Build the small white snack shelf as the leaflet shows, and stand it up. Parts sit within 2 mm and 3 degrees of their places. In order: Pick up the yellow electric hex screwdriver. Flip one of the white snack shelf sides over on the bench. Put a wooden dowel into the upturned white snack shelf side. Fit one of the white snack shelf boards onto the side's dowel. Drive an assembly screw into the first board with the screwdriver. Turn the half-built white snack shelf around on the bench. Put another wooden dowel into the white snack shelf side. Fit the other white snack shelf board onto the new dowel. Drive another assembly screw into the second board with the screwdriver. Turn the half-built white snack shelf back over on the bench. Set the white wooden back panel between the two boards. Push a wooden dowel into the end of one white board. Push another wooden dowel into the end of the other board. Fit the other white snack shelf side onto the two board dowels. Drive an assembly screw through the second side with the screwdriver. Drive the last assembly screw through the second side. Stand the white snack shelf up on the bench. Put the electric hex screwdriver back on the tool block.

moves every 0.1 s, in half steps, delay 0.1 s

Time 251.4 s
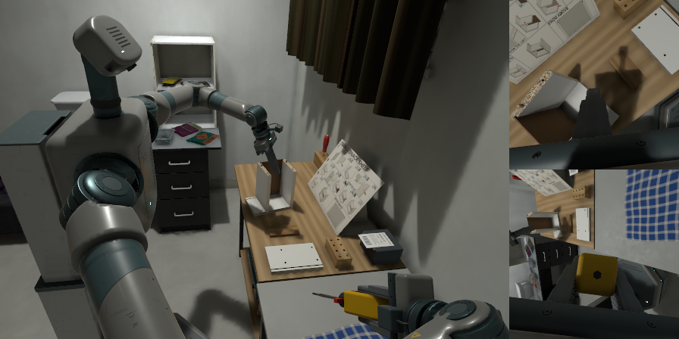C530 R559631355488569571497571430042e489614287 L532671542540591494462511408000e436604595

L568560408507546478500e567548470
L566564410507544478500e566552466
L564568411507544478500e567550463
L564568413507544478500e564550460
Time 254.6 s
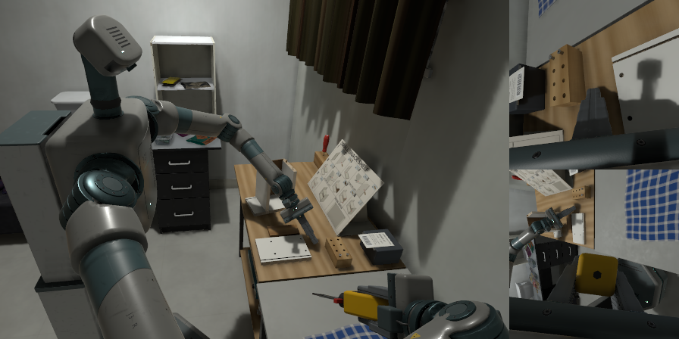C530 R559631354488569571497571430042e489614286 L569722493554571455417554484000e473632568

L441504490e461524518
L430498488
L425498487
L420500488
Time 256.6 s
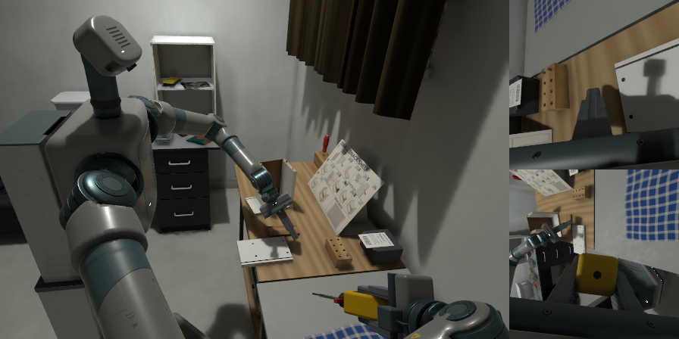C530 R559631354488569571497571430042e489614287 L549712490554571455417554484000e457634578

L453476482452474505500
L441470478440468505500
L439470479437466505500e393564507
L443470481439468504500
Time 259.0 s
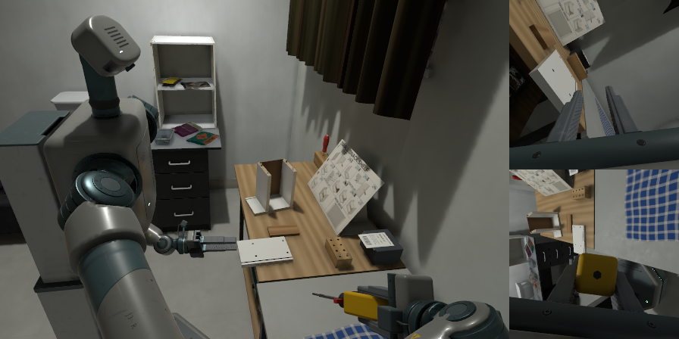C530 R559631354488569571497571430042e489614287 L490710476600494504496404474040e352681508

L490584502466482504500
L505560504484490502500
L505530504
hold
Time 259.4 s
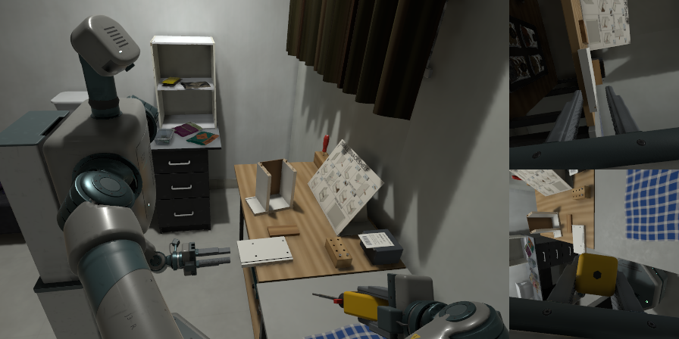C530 R559631354488569571497571430042e490614287 L486725475598499519499400499040e355684500

hold
hold
L525498507
L551498513498500501500
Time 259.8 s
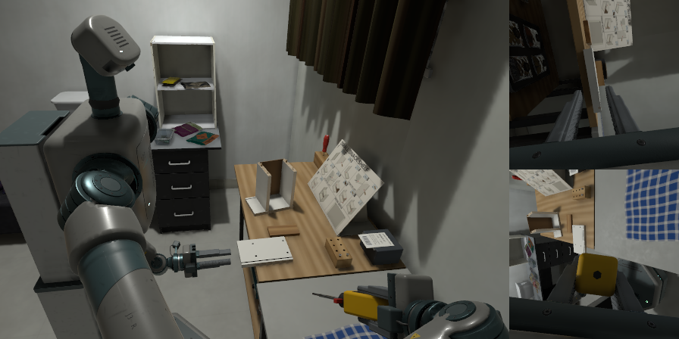C530 R559631354488569571497571430042e489614287 L486725475598500519500400500040e355684500

L570498517
L569498515
L566498514
L561498513
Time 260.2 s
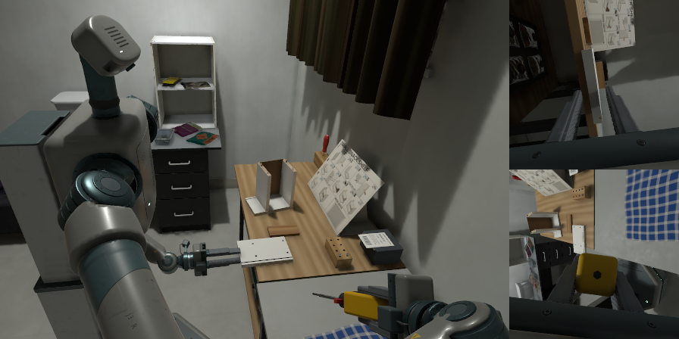C530 R559631354488569571497571430042e490614287 L498725478598500519500400500040e364689498

L541498510
Le512506489
hold
hold
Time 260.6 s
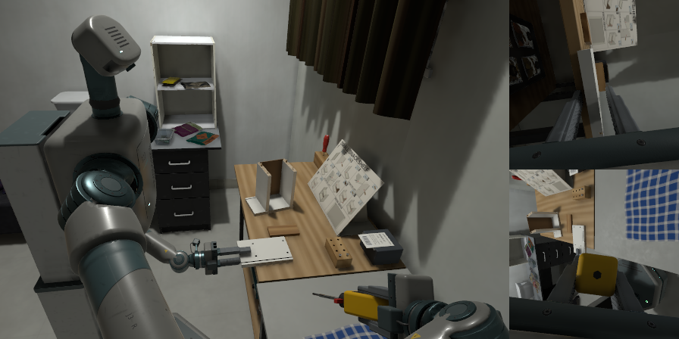C530 R559631354488569571497571430042e489614287 L505725479598500519500400500040e367691498

hold
L498500501500500500460
hold
hold
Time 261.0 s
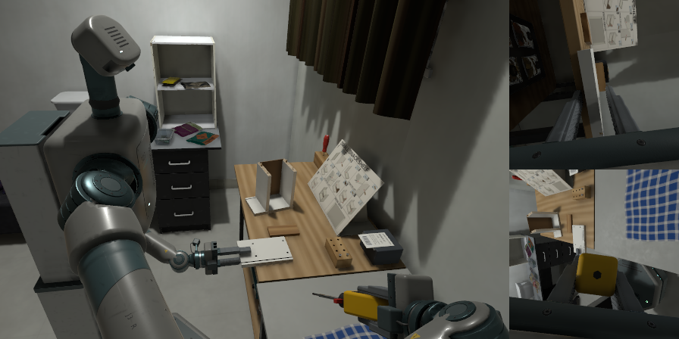C530 R559631354488569571497571430042e489614287 L505725479598500519500400500028e367691497

hold
hold
hold
L498492501
L500466503494500499500
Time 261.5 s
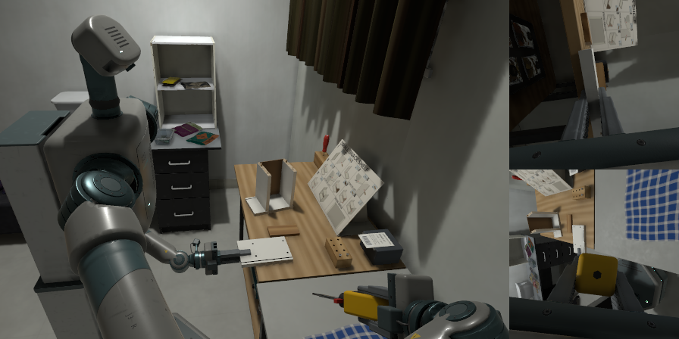C530 R559631354488569571497571430042e489614287 L505725479598500519500400500015e367691497

L503438505488498496500
L514418510466494490500
L525416514443490481500
L532420517428488477500e514508475
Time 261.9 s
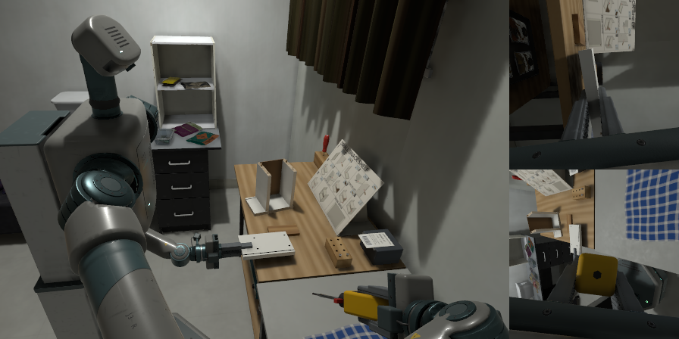C530 R559631354488569571497571430042e489614287 L507715480598501521499401513015e364689494

L534426517422490476500e522510475
L534430520422492476500e523510474
L534434520421492475500e526510474
L534436517421492475500
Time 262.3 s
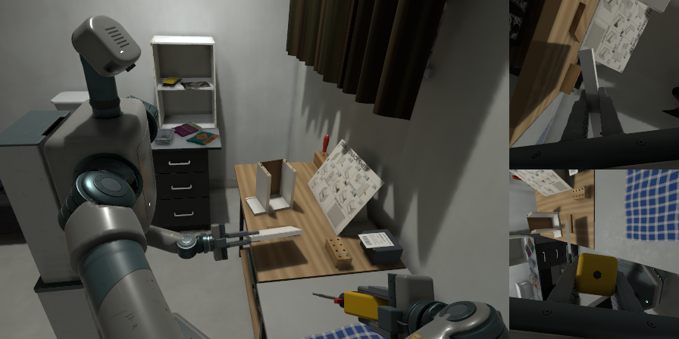C530 R559631354488569571497571430042e489614287 L514701484596500528482424562015e367691487

L536440516421494475500
L535442519422494476500
L535444519423496474500
L537446518423498474500
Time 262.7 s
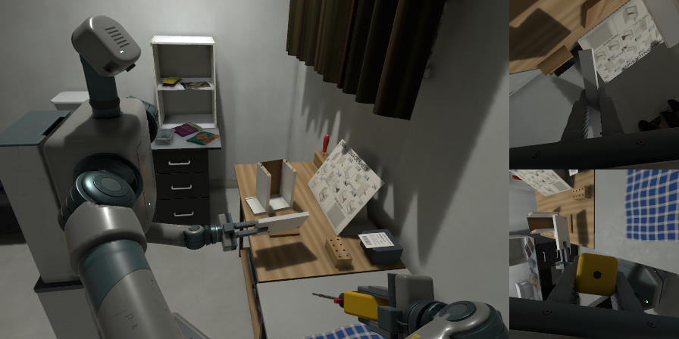C530 R559631354488569571497571430042e489614287 L521691487595502531471466590015e373693482

L537448518423498474500
L539448517422500476500
L537450518422500476500e546512492
L539450517421502475500e549512497
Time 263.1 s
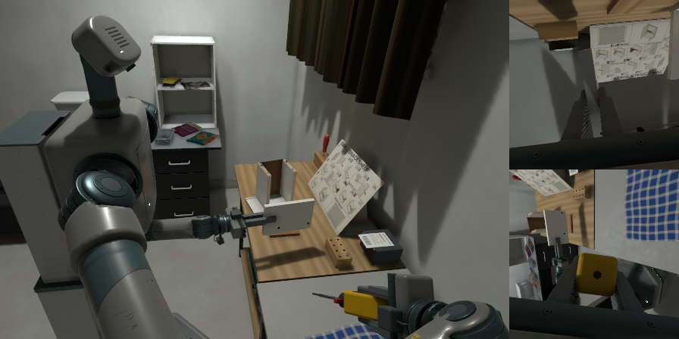C530 R559631354488569571497571430042e489614287 L527684489595503531469510595015e378694480

L539452517421502475500e551512496
L539450517423502474500e554512496
L539450517423502474500e555512498
L540448516421504475500e556510500
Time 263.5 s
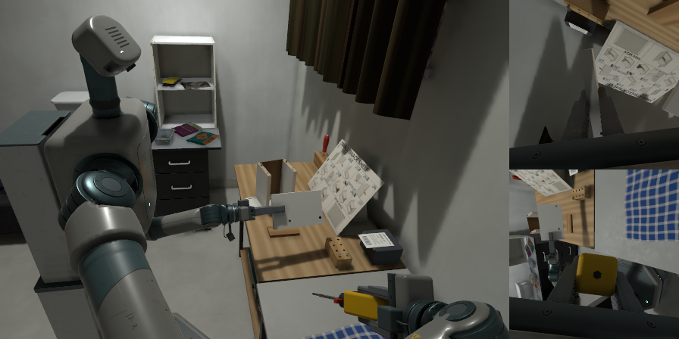C530 R559631354488569571497571430042e489614287 L534676492596504528475558577015e387697480

L541448517422506476500e559508500
L541448517422508476500
L541444517422508476500
L543442516421510478500
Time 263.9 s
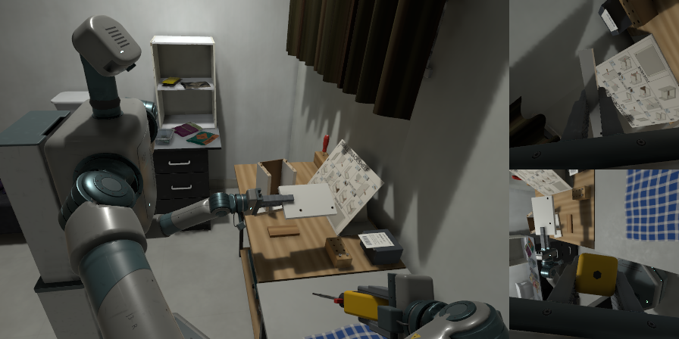C530 R559631354488569571497571430042e489614287 L542667495597503522488591540015e397698481

L540444516425510480500
L527460510448506485500
hold
hold
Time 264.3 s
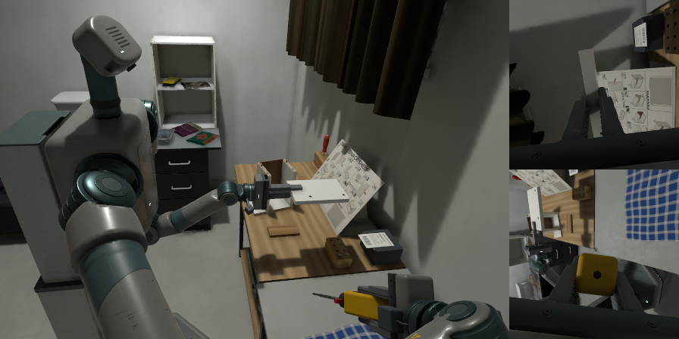C530 R559631354488569571497571430042e489614287 L549659497599501517499600500015e408699481

L496494501
L497496502500500497500
hold
hold
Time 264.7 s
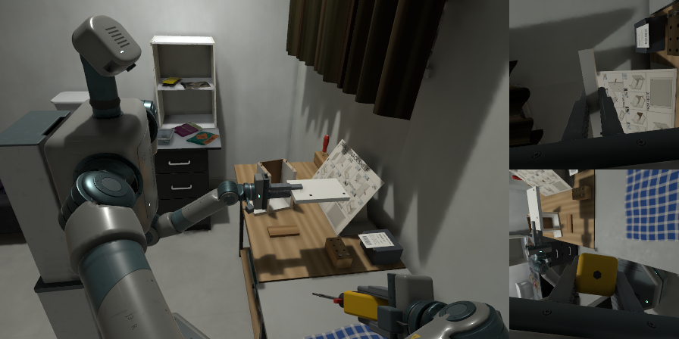C530 R559631354488569571497571430042e489614287 L549659497599501517499600500015e408699481

B500501501
B498508506
B495521514
B491535524
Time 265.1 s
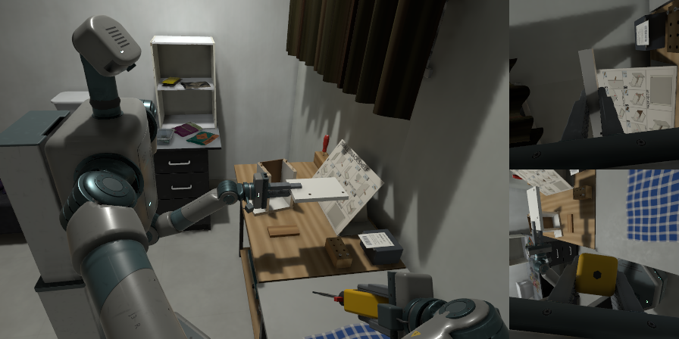C530 R559632357487569571498572430042e490614288 L548659500598501518499600501015e407699482

B488546532
B486553537
B485556538
B486553536
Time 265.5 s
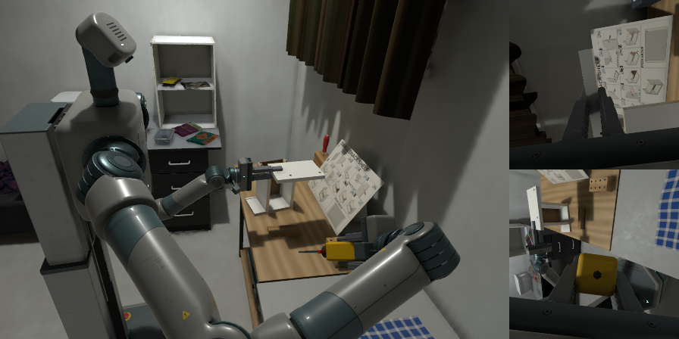C530 R556631395480570569505571430042e494614314 L530659535596501528499600500015e394699500

B488545532
B491534525
B494521516
hold
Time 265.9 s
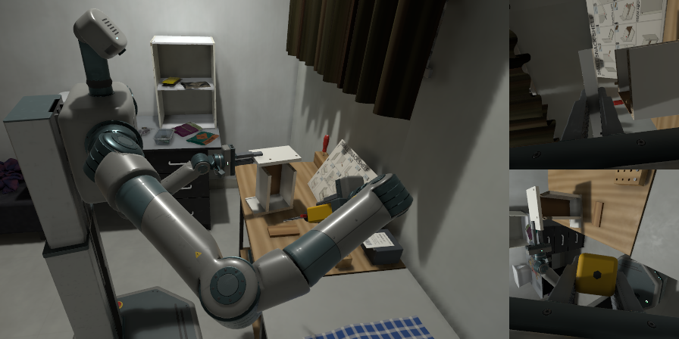C530 R550631425474570567511571430042e496614343 L512659563593501536500600500015e378699518

hold
hold
hold
hold
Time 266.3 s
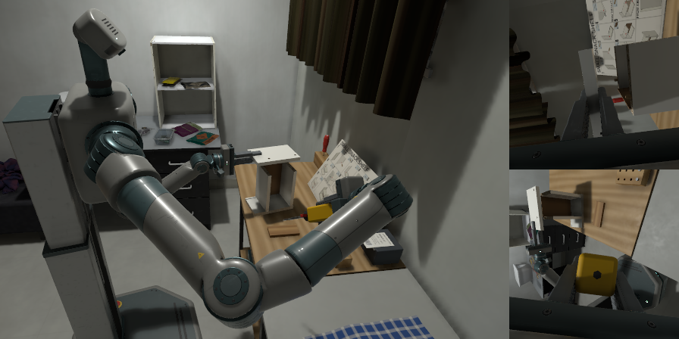C530 R551632425474569567511572431042e496614345 L512659562593501536499600500015e377699519

hold
hold
hold
hold
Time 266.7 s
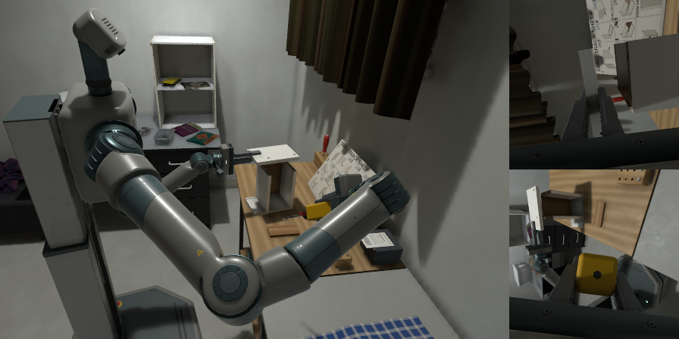C530 R550631426474570567512571431042e496614345 L512659564593501536499600500015e377699519

L497496500
hold
hold
L496516501
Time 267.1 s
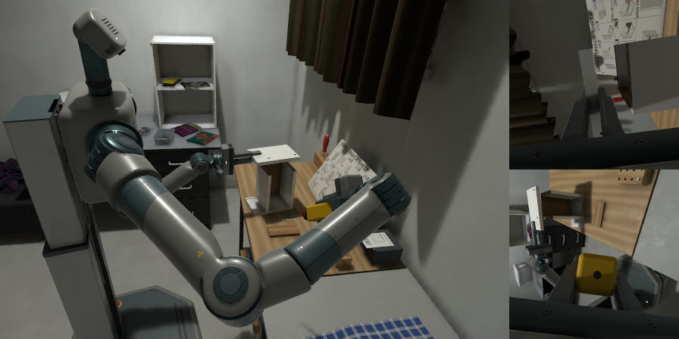C530 R550631426474569567511571431042e496614345 L512659563593501536499600500015e377699519

L496534501
L496548501500498497500
L494546499
L494532499
